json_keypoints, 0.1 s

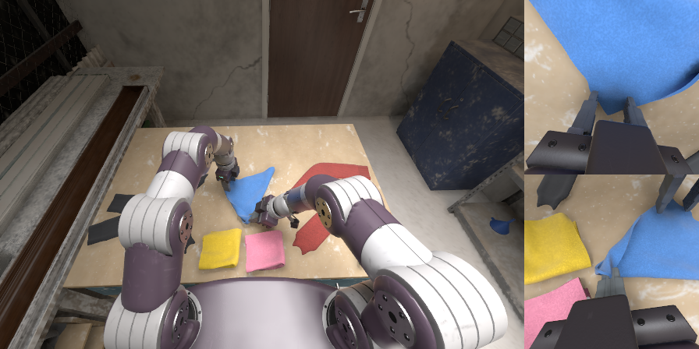R 392 33 863, 15 59 -79, 98 -19 5, 3. L 559 133 844, 2 0 -100, -95 31 -2, 44. Base. Head 0 52. Camera 18 0 1596, 62 0 -79, 0 -100 0
{"right": {"points": [373.3, -37.8, 957.8, 380.5, 35.7, 862.6, 402.9, 31.3, 863.7]}, "left": {"points": [555.9, 132.7, 964.3, 528.3, 143.1, 843.7, 589.2, 123.3, 845.1]}, "base": [0.0, 0.0, 0.000], "head": [-0.001, 0.906]}

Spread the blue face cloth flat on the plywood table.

{"right": {"points": [373.3, -37.7, 957.8, 381.7, 35.6, 862.6, 401.7, 31.7, 863.5]}, "left": {"points": [558.0, 132.3, 954.7, 527.9, 143.0, 834.6, 588.7, 122.6, 834.7]}}
